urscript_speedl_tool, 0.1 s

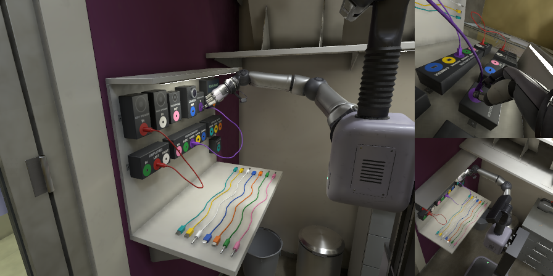R -15 182 1049, -78 55 31, -36 2 -93, 4, tips 14 28 104, 14 52 105, 6 38 52, -8 36 47. Base. Camera 534, -1 30 96, 100 4 0

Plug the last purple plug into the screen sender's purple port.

speedl(in_tool([-0.004, 0.001, 0.010, -0.01, -0.01, -0.13]), a=5)
rq_move(255)
set_thumb([0.000, 0.000, 0.000])
set_index([0.003, -0.009, 0.000])
set_middle([0.000, 0.000, 0.000])
set_ring([0.000, 0.000, 0.000])
set_base([0.000, 0.000, 0.00])
